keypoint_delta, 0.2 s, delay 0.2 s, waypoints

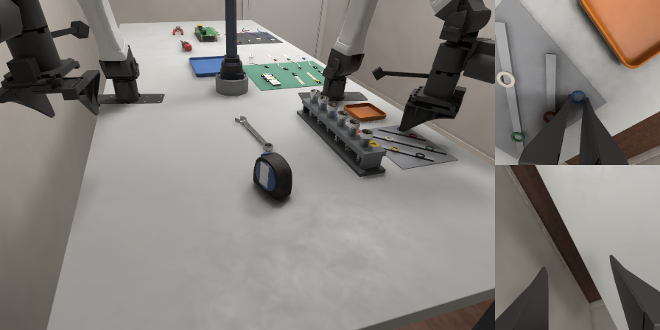R -304 235 516, 4 100 3, 100 -4 6, 75. L 387 338 687, -1 100 0, 58 0 82, 17. Camera 1152, 1 56 83, 100 -2 0

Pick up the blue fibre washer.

R516481511583500503473496493 L490460500497500496503500504
